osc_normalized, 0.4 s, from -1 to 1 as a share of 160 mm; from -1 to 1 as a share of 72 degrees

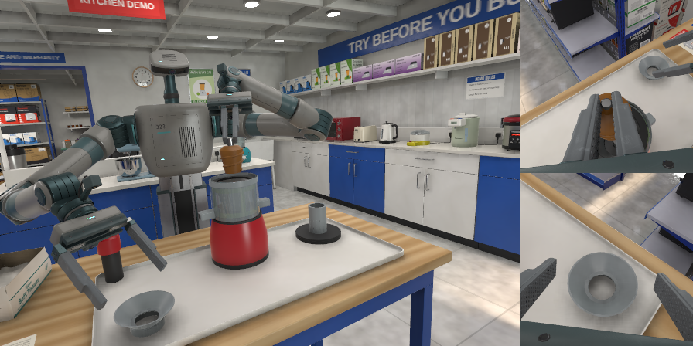R 814 -136 97, 55 53 -64, 69 -72 0, 128. L 615 119 341, 72 -21 -66, -29 -96 0, 15. Camera 1389 -41 390, -94 29 -19, 30 95 -7

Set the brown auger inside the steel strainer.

[0.002, 0.003, -0.002, 0.000, 0.000, 0.000, -1.00, 0.002, 0.002, -0.332, 0.000, 0.000, 0.000, 0.99]
